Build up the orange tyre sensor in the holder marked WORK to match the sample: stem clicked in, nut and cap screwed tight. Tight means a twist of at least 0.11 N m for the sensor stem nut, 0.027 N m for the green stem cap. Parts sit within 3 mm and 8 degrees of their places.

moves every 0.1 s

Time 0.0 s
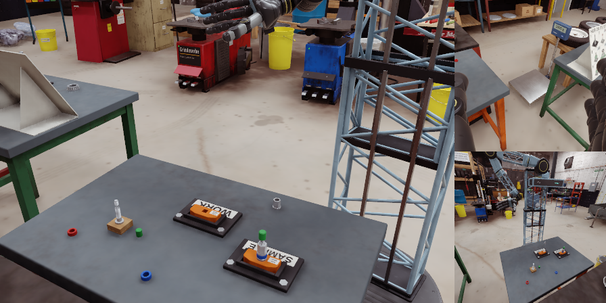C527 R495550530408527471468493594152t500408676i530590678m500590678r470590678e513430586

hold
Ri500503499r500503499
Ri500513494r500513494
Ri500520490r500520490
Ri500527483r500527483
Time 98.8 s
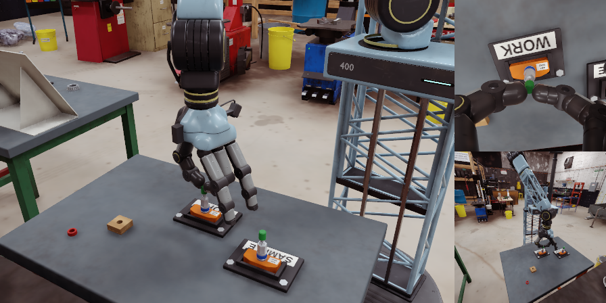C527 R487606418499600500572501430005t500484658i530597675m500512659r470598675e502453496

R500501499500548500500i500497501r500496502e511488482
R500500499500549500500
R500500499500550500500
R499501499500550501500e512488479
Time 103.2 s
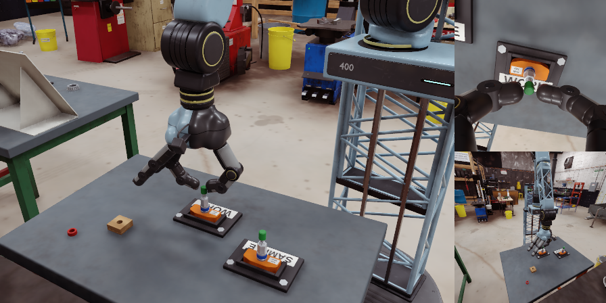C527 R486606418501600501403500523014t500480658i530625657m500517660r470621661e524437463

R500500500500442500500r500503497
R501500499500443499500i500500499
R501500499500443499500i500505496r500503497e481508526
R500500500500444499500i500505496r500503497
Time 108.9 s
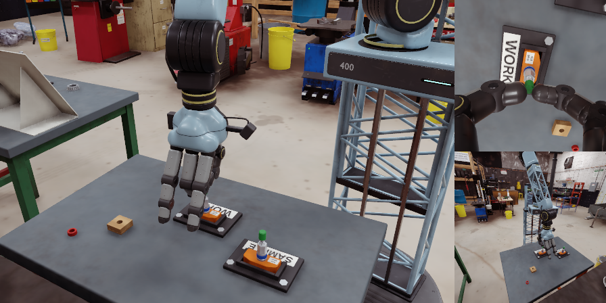C527 R486606418500600501454501411005t500484658i530607671m500512660r470601674e512443480

R499501500500554500500i500499501m500489495e514491479
R500501500500555500500
R499501500500555501500e515493479
R500501500500556501500i500501500
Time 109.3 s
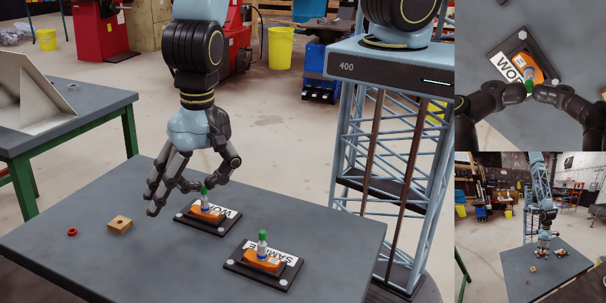C527 R486606418501600501405501470005t500484658i530607671m500512660r470601674e518439471

R500501501500556500500
R500501501500557500500
R500501501500557500500
R501501501500556500500
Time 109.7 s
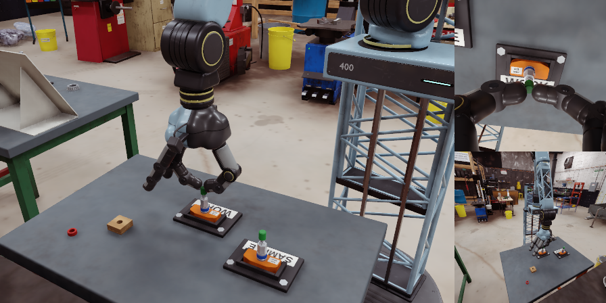C527 R486607418501600500413501550005t500484658i530607671m500512660r470601674e525437462

R500501501500556500500e514497480
R501501501500556500500
R501501501500554500500
R501501500500546500500
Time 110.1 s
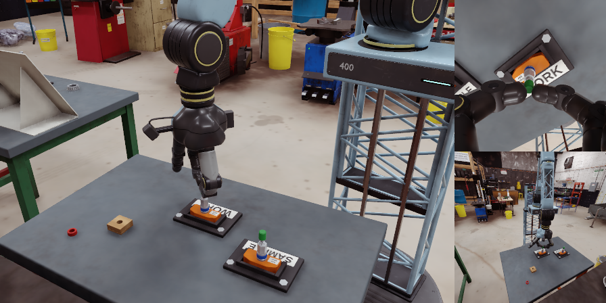C527 R486607419501600499476501597005t500484658i530607671m500512660r470601674e531436454

R500501500500538500500e511500485
R501501500501534500500
R501501500501533500500
R501501500500533500500e509500487
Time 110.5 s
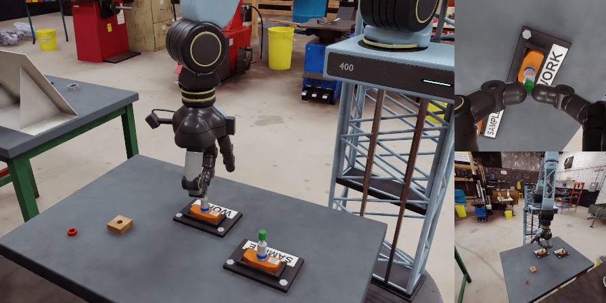C527 R486606419500600499528501596005t500484658i530607671m500512660r470601674e536436447

R501501500500530500500
R501501500500519500500
hold
hold
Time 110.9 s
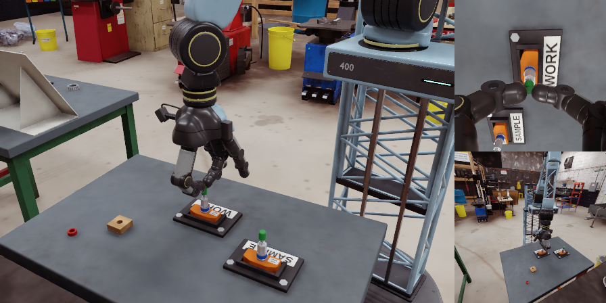C527 R487606419500600499555501584005t500484658i530607671m500512660r470601674e539436444

hold
Rt500503498m500495497
Rt500499500i500501500m500499500
Rm500501500
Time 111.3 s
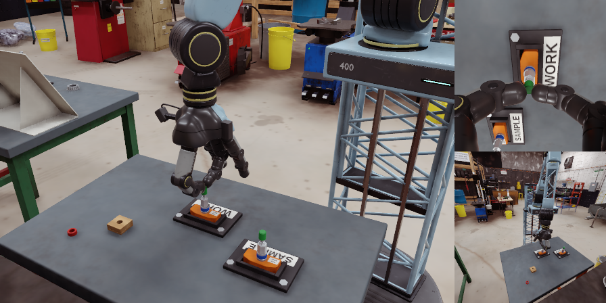C527 R487607419500600499555501584005t500483658i530607671m500512660r470601674e539436444

Rt500499500
Rt500499500i500500501m500502500
R500500500t500498500i500500501m500503500
Rt500493500i500501499m500506500r500503498
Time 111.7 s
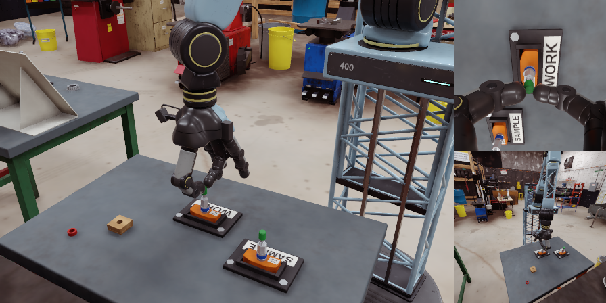C527 R487607419500600499554501584009t500482658i530606672m500514660r470601674e539436444

Rt500493500i500508495m500508500r500513492
Rt500495500i500511492r500514491
Rt500498500i500512491r500512491
Ri500511491r500507494
